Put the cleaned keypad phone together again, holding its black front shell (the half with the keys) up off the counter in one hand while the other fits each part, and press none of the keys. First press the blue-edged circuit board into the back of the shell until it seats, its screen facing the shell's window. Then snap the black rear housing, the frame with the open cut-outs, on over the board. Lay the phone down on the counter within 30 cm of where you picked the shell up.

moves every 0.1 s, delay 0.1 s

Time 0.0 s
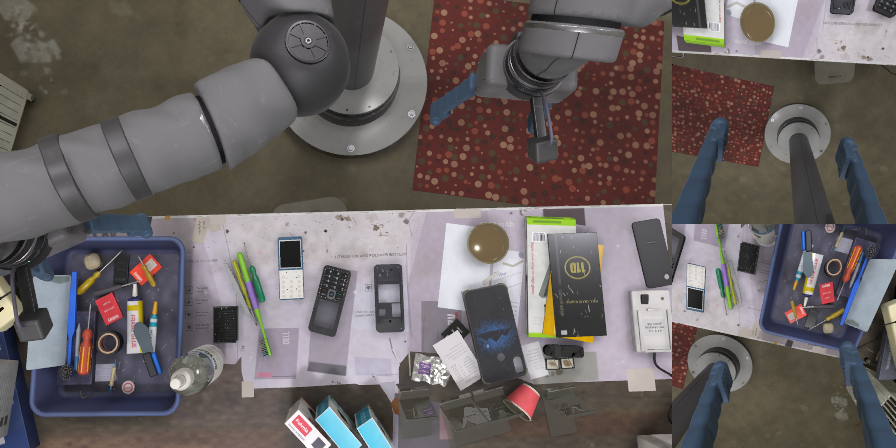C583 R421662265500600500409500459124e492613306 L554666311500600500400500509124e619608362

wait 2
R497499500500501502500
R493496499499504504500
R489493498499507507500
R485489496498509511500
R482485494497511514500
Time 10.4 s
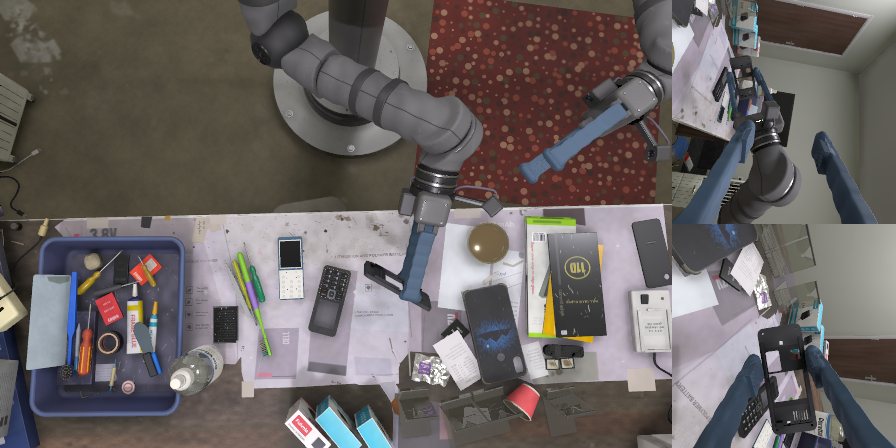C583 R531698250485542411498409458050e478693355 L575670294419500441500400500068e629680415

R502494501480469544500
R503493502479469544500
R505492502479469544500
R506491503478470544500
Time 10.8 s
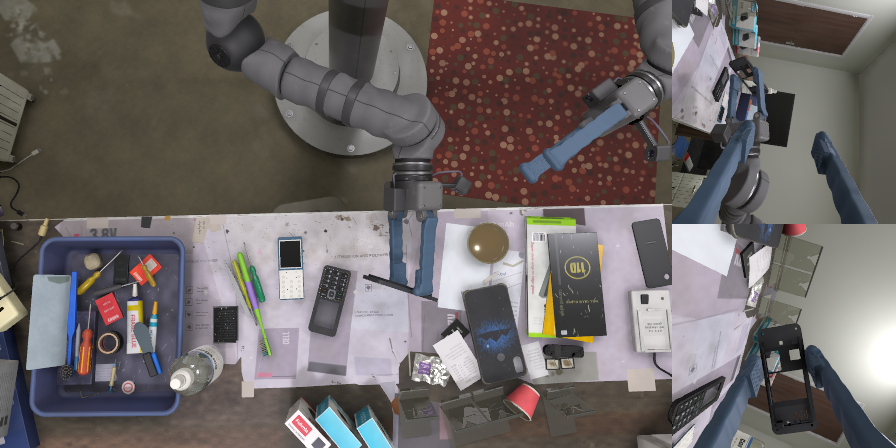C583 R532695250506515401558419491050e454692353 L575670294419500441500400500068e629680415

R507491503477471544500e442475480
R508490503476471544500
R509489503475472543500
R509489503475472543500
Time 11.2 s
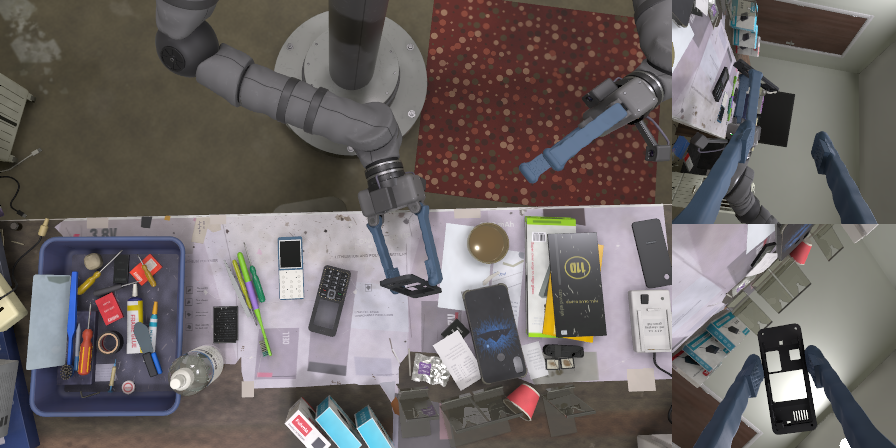C583 R535692251533499406585458531050e437684347 L575670294419500441500400500068e629680415

R508489503473472543500
R507489503472472542500
R506489502471472541500 L499500499
R504489502470473540500e470457477 L496500498
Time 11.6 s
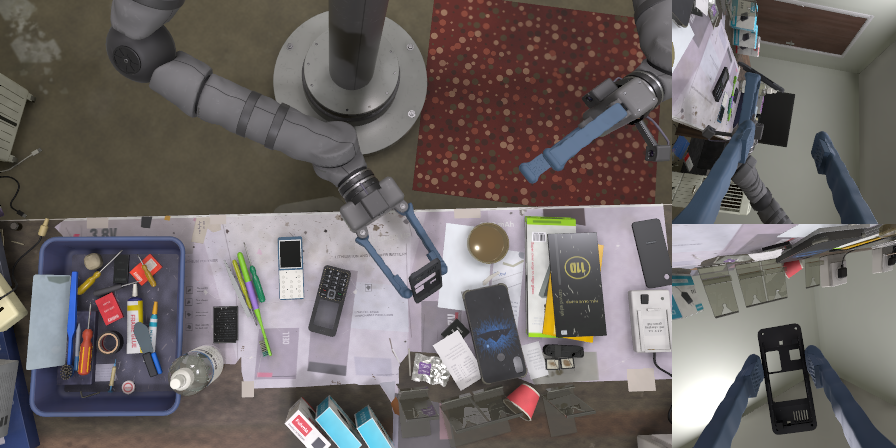C583 R537689252561495421579512561050e425672340 L575670294419500441500400500068e629680415

R501489502468473539500e474455477 L489501495
R498489502466473537500e477448473 L480502491
R495488503465473533500 L472504487
R492488505465474530500 L465505483
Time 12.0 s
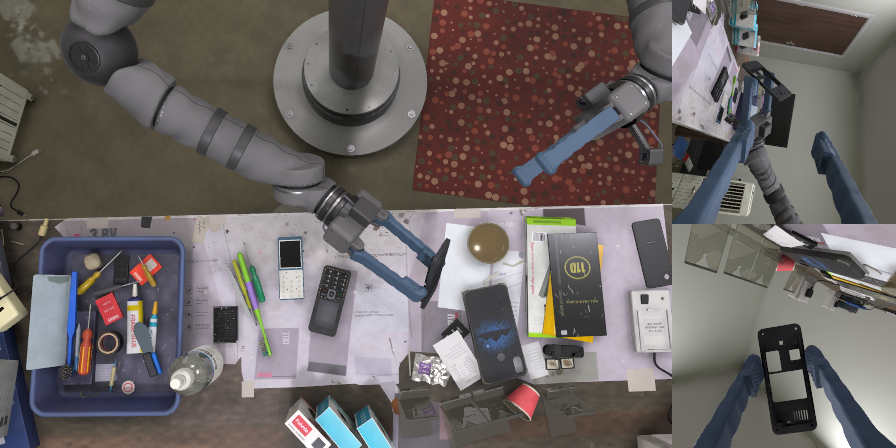C583 R538686253581499441549556566050e418661334 L571670292419500441500400500068e627681414

R490485509463474525500 L461506481
R489482514460472521500 L457506479
R490481519457471516500 L455506479500500500500
R492480523457472511500 L455506478
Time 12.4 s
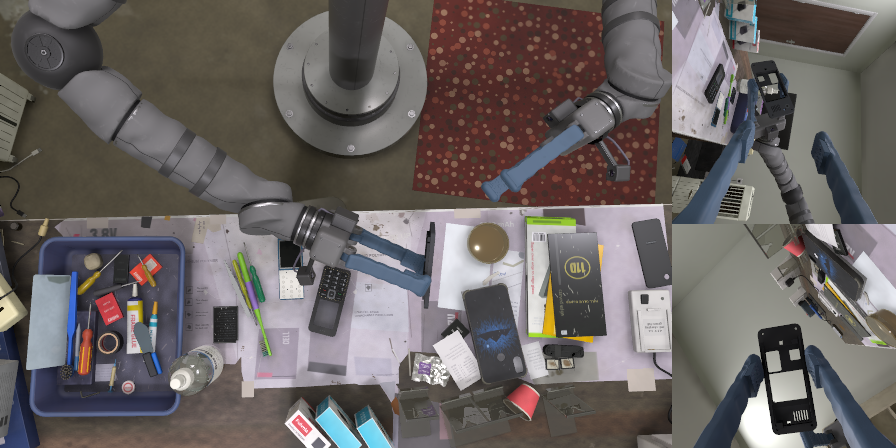C583 R535681256594503465513589543050e415643325 L559672286419500441500400500068e621682408

R495483523462475506500 L455506479
R497486520470481502500 L457505479
R499491514481487500500 L463505483
R500494508490493499500 L472504487
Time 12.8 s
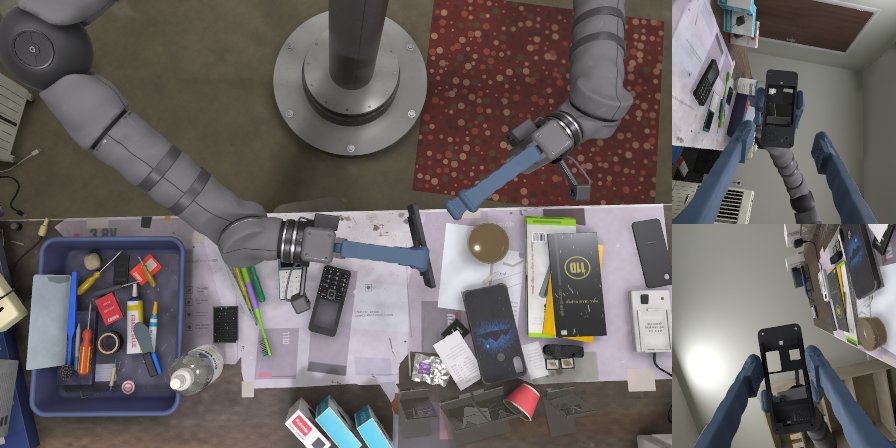C583 R533675263600501490500600504050e416636321 L543674279419500441500400500068e610683399

L482503492
hold
hold
R500500500
